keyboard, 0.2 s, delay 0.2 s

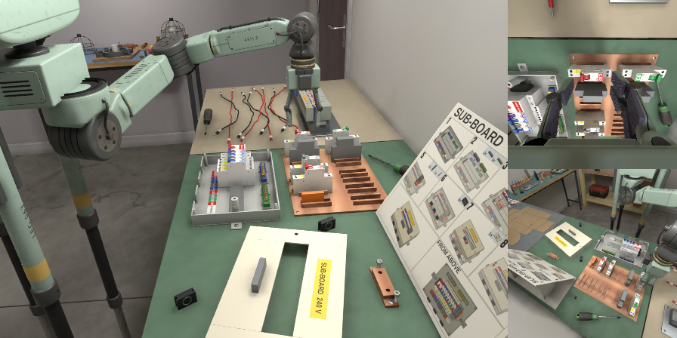R 111 410 1057, -1 100 0, 100 1 3, 62. Base. Camera 527, -3 47 88, 100 6 0

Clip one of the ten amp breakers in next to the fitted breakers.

> a1 f13 w1
